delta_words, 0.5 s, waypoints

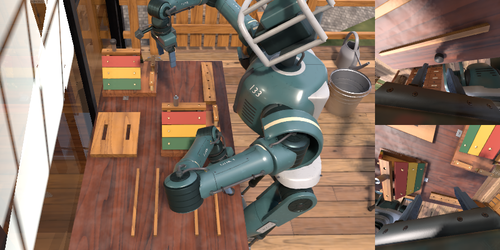R -62 847 1158, 10 99 6, -53 1 85, 80. L 167 1047 729, 42 88 -23, 48 0 87, 46. Base. Camera 1098, 1 72 69, 100 -2 0

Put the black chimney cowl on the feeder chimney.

R left 25 down 4 away 110 tipnear 3 tipleft 5 B500500500
